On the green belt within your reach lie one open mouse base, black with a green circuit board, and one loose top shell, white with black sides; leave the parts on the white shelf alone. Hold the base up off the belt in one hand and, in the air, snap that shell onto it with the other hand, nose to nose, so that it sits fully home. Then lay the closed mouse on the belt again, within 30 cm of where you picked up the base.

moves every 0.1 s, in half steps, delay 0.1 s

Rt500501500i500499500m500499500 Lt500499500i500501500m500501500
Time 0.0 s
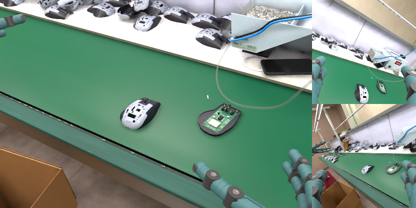C540 R526593324466507594590531530126t500425646i512574647m488574647e537629207 L416579409572513568566457438126t500575645i512426647m488426647e306593348

R499508515498504499500t500509500i500491500m500491500 L520512502502506501500t500491500i500509500m500509500
R498518538496510495500t500512500i500488500m500488500 L552530506503516504500t500488500i500512500m500512500
R496528557492516493500t500511500i500489500m500489500 L578546508504522505500t500489500i500511500m500511500
R495532568490518492500i500501500m500501500e550444530 L588552510506526506500t500492500i500511500m500511500
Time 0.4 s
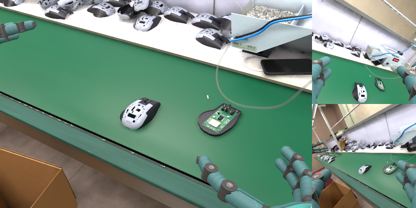C540 R526597331473512595593529523108t500437646i512562647m488562647e542623208 L425584410578513561560460431109t500564646i512438647m488438647e309590355

R494530561490516492500t500510502i500492501m500492501 L580548507506524506500t500493500i500511500m500511500
R496524548492514493500t500497499i500497499m500497499 L565540506504518505500t500494500i500511500m500511500e538464548
R498520542494514494500t500499499i500497499m500497499 L555534503503514504500t500494500i500511500m500511500
R498518540496512495500t500500499i500500499m500500499 L551530503502514505500t500494500i500511500m500511500
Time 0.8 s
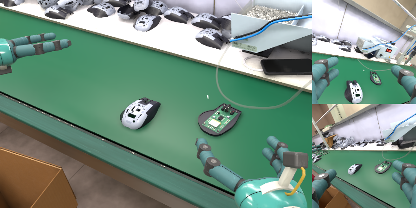C540 R525603343484519597596525511102t500439646i512558647m488558647e549621219 L441593411586514549551464422088t500556646i512451647m488451647e318584366

R499518538496512495500t500522501i500485501m500485501 L546528507498512508500t500493500i500511500m500511500e536486538
R500518534495510497500t500501500i500499500m500499500 L542528507497508510500t500492500i500511500m500511500e533502536
R498516533495510497500t500496499 L541528504497506510500t500491500i500512500m500512500e536518538
R500518534496510495500i500507499m500507499 L543528505496506511500t500491500i500512500m500512500e537526536
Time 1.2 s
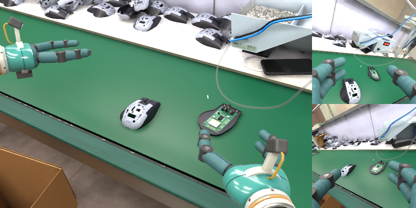C540 R525607350491522597597523504088t500448647i512553647m488553647e550625227 L449598412588519544548466419069t500548646i512462647m488462647e323583372

R499522543494512494500 L552534508493502517500t500491500i500512500m500512500e555538546
R498528554492516493500 L566542509489500524500t500490500i500513500m500513500e572544556
R499534564489518494500 L570544509485498531500t500489500i500506500m500506500
R498534570490520492500 L567538507484496533500t500488500i500506500m500506500
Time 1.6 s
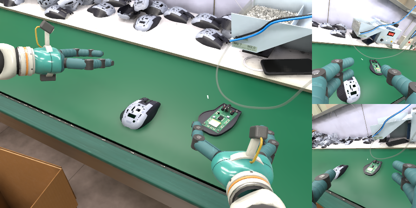C540 R525612360502527596598518493099t500441645i512557647m488557647e550632241 L462607413585534541551468420043t500537646i512476647m488476647e335591381

R498538570489520492500 L559534505484492533500t500487500
R497540569489520492500e474524593 L553532506484490533500t500494498i500506498m500506498
R499540568489522492500e471518587 L549530506484488533500t500481493i500516495m500516495
R499540568490522492500e466516584 L546528507484486533500t500495498i500504499m500504499
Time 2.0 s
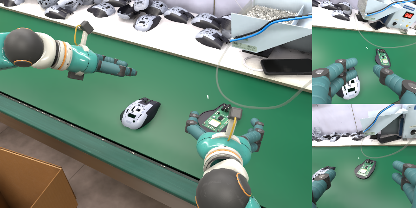C540 R525622377520535592596510475099t500441645i512558646m488558646e544639266 L475616415569561540564474428019t500521644i512485645m488485645e361595393

R498540570490520492500 L545526506484486533500t500485495i500509497m500509497
R499542568489520492500 L544528508483486532500t500505503i500492502m500492502
R499542568489520492500 L544528508483486532500
R497542567489520492500 L545530506484486533500
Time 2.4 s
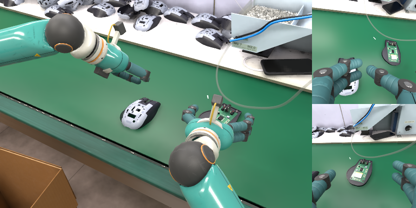C540 R525631391536540584592501461099t500441645i512558646m488558646e535642283 L484623416548580537576483437015t500517644i512485645m488485645e383593396

R499540564490520492500e459494566 L545528506485486531500i500496501m500496501
R500536559490518492500e462490561 L544526508486488529500
R498532554492516493500e464488553 L538524505487490527500
R497530546491514495500 L534522505489490524500
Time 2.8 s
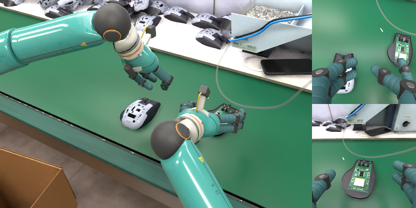C540 R525639404549543576586492449099t500441645i512558646m488558646e526640297 L493629417525591531584496445022t500520645i512481646m488481646e404590393

R499520531495510497500 L523514504493492517500
R499510513
hold
hold
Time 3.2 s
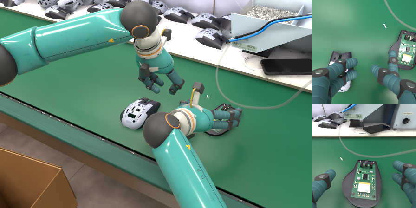C540 R525641408553544572583490445099t500441645i512558646m488558646e523639301 L495631418517594529586501448022t500520645i512481646m488481646e412588391

R502502501
R506516510498500499500
R509530516
R507536517499498497500
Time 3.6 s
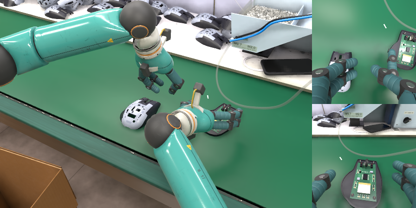C540 R526644410553544572583489445099t500441645i512558646m488558646e522639301 L495630418517594530586500448022t500520645i512481646m488481646e412589391

R506538515
R504532509498500499500
R501526503
R500514500e504500497
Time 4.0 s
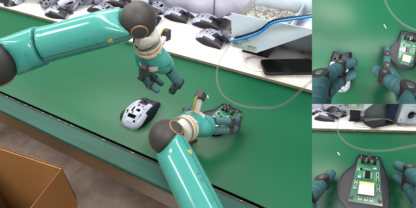C540 R527651412554544572583488446099t500441645i512558646m488558646e520641301 L495631418517594530586500448022t500520645i512481646m488481646e412589391

hold
R500502500
hold
Rt500507500i500495500m500495500
Rt500508500i500488500m500488500
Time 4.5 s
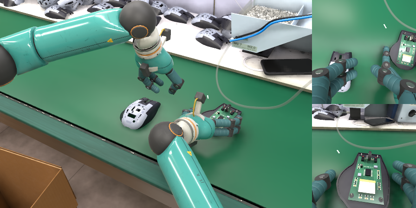C540 R526652412553544572583488446098t500442645i512557646m488557646e521640301 L495630418517594530586500448022t500520645i512481646m488481646e412589391

Rt500507500i500489500m500489500
Rt500506500i500495500m500499500
Rt500499500m500499500
Rt500500501m500497500
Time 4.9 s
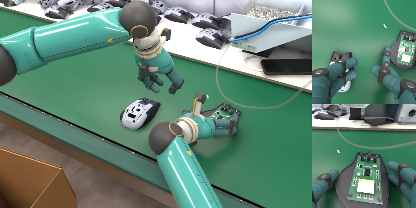C540 R526652412553544572583488446085t500447645i512547646m488552646e521640301 L495630418517594530586500448022t500520645i512481646m488481646e412589391

Rt500502500i500498500m500494500
Rt500504500i500497500m500494500
hold
Rt500504500i500497500m500494500
hold
L504500500
R494500494500496500500 L515502501
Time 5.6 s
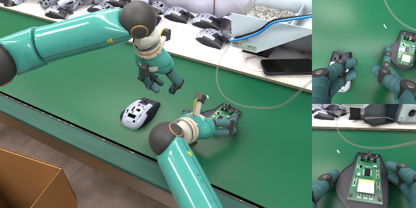C540 R526652412553544572583488446083t500447645i512544646m488550646e521640301 L495630418517594530586500448022t500520645i512481646m488481646e412589391

R486500488500494500500 L530502500
R480500482500492500500 L545504497
R475500479500488500500 L554508493
R474500477500488500500 L556514485
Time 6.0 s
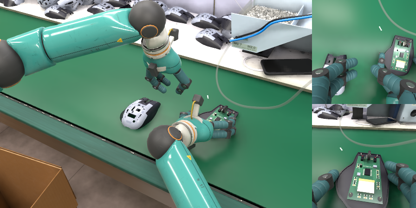C540 R523652409550544575586488450083t500447645i512544646m488550646e522642297 L503631417517594529586500448022t500520645i512481646m488481646e421588386

R476500478501488498500 L553516479
R477500480501490498500e512506482 L546516478
R477500483500490500500 L541516479
R481500485499492502500 L533516482
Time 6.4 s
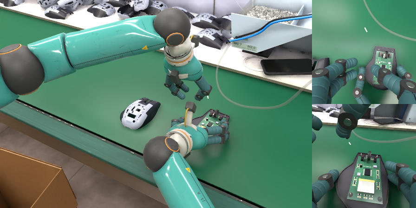C540 R518652405544544579589488457082t500447645i512544646m488550646e524644293 L513634413517594530586500448022t500520645i512481646m488481646e431588380

R486500488500494500500 L527510485
R492500493500496500500 L514504492
R496500498 L506502497
hold
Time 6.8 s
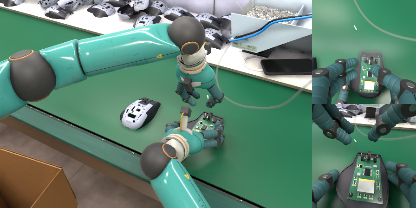C540 R515652403540544580591488461082t500447645i512544646m488550646e525645291 L518636410517594530586500448022t500520645i512481646m488481646e435588377

L500500500
Rt500503500m500495500 L500500500
Rt500501500m500498500 L504512500
Rt500499500i500501500m500501500 L512524500499502502500
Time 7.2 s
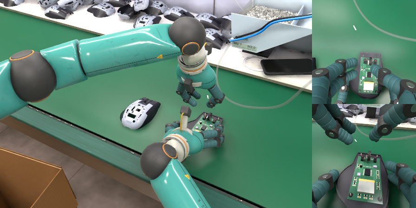C540 R515652403540544580591488461083t500447645i512544646m488550646e525645291 L519637411518594530586500448022t500520645i512481646m488481646e436588376

Rt500498500i500503500m500502500 L518532496
R499500497501500498500t500496500i500504500m500503500 L520534497500504500500
R496494491505500496500t500495500i500505500m500504500 L514534499
R492488486508500493500t500494500i500512500m500506500 L509532500
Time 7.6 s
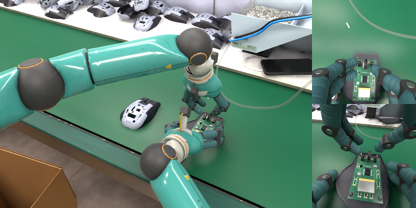C540 R515651402541542581591487461090t500443645i512547647m488553646e525645291 L522644410518594529585501447022t500520645i512481646m488481646e440591372

R491488484511502492500t500497500i500511500 L504526500502500501500
R491492484511502492500 L500520500
L500510500
L500504500
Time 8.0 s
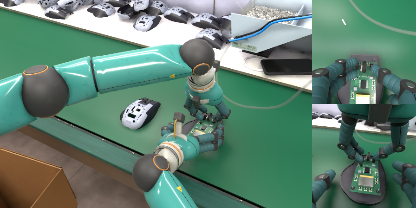C540 R513649399543535583590486459100t500441645i512557647m488558646e524648288 L523648410517594530585501447022t500520645i512481646m488481646e441592371

R500500500
Lm500499501
Lt500497500i500503500m500503501
Lt500496501i500504501
Li500504500m500504500
Lt500495500i500505500m500505500
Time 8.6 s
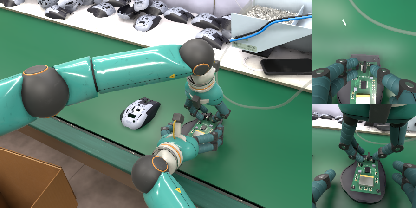C540 R513649399543535583590486459100t500441645i512558647m488558646e524648288 L523648410517594530585502447018t500517646i512483647m488482647e441592371

Lt500494500i500505500m500505500
Lt500499499i500505500
Li500505500m500506499
Li500505500m500507499
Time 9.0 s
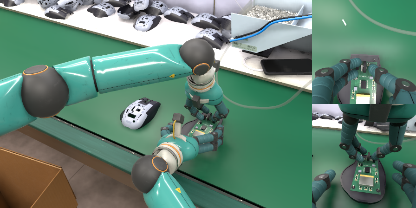C540 R513649399543535583590486459100t500441645i512558647m488558646e524648288 L523648410517594530584502447014t500516646i512489647m488483647e441592371

Li500505500
L501506498498500499500t500499500i500505500
Li500501500m500507500
Lm500507499
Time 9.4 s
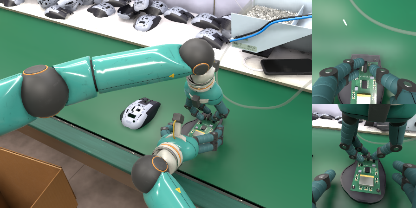C540 R513649399543535583590486459100t500441645i512558647m488558646e524648288 L522648410517594530585502447012t500518646i512493647m488485647e441592371

L504506497m500507499
Lt500497499i500502499m500504498
Lt500494498i500505498m500507498
Lt500491496i500507497m500509496
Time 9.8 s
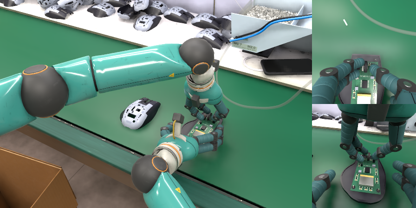C540 R513649399543535583590486459100t500441645i512558647m488558646e524648288 L522648410517594530585502447012t500518646i512493647m488485648e441592371

Lt500489496i500508497m500511497
Lm500511496
hold
hold
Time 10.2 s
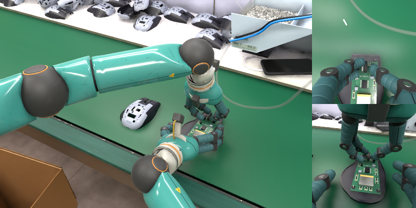C540 R513649399543535583590486459100t500441645i512558647m488558646e524648288 L522648410517594530585502447011t500517646i512494647m488485647e441592371

hold
hold
L504504497
L502498496
L501492494
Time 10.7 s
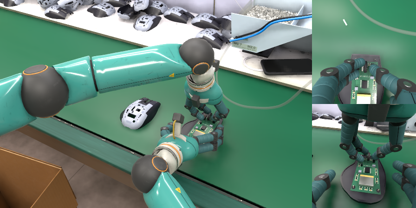C540 R513649399543535583590486459100t500441645i512558647m488558646e524648288 L523648410517594529585501447011t500518646i512494647m488485647e441592371

L498484495
L496480495
L496482495
L497484496
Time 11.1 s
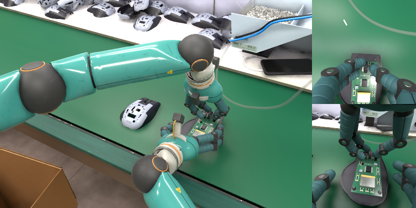C540 R513649399543535583590486459100t500441645i512558647m488558646e524648288 L522645409517594529585501447011t500518646i512495647m488485647e439591373

L499490497
hold
hold
hold
R504504505502500501500t500502500i500498500m500498500
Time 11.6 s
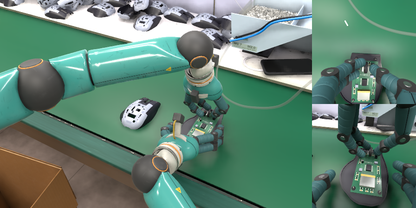C540 R513649399543535583590486459100t500441645i512558647m488558646e524648288 L522643409517594529585501447011t500518646i512495647m488485647e439590373

R506508510505500503500e503498499
R508510511505500503500
R507506508505500503500
R504504505
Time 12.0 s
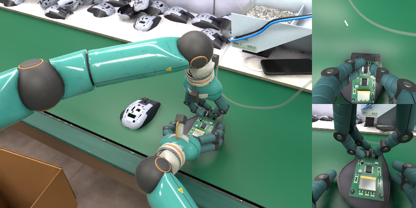C540 R514651401543533584590489459096t500442645i512556647m488556646e524648288 L522643409517594529585501447011t500518646i512495647m488485647e439590373

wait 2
R500500500
Rt500508500i500511500m500491500
Rt500515500i500507501m500472500
Rt500514500i500507501m500477503
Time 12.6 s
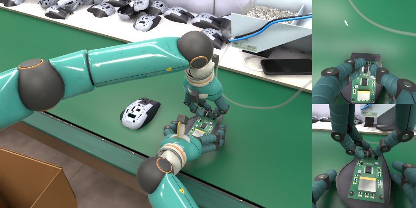C540 R514651401542533584590489459093t500446645i512561647m488552646e524648288 L522643409517594529585501447011t500518646i512495647m488485647e439590373

Rt500518499i500507501m500469497
Rt500528496i500508500m500468497
Rt500534495i500507499
Rt500540494
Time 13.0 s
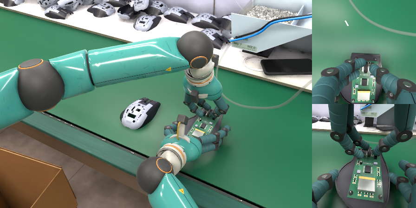C540 R514651401543533584590489458094t500449645i512571647m488550648e524648288 L522643409517594529585501447011t500518646i512495647m488485647e439590373

Rt500542492
Rt500542491
hold
hold
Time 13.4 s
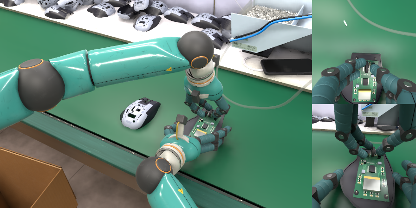C540 R514651402542533585591490459091t500458646i512573647m488558647e524648288 L522643408518594529584501446011t500519647i512496646m488487647e439590373

hold
hold
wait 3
R505496498504502497500 L495500504
R505490498509502496500 L496496507
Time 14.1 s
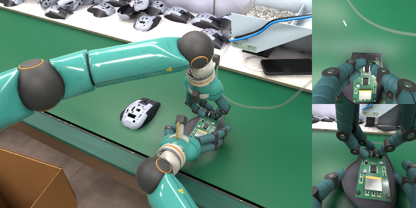C540 R514651402542532585591490459090t500459646i512573647m488559647e524648287 L522643408518594529584500446011t500520647i512496646m488487647e439590373

R505488498513502493500 L496496507
R505486498515502493500 L496496507
R505486498515502493500 L496496507
R506486497513502493500e488514489 L496498507
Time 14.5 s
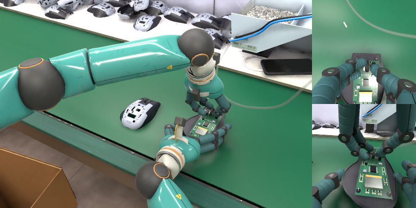C540 R514648402543523587590490458090t500459646i512573647m488559647e523650285 L523642409518594529584500446011t500520647i512497646m488487647e440589372

R504488497513502493500e483516489 L496500507
R499490497510502494500e482516490 L499498506m500507498
R504494497506502497500e488510493 Li500503499
Lt500494498m500502500
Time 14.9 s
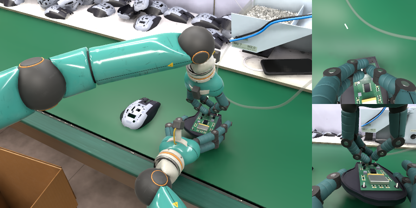C540 R514646401544514589590489457086t500463646i512573647m488559647e520653283 L523641409518594529584501446000t500512644i512500644m488494644e440589372

hold
hold
Lt500497499m500501500
Lt500500499i500499500m500500499
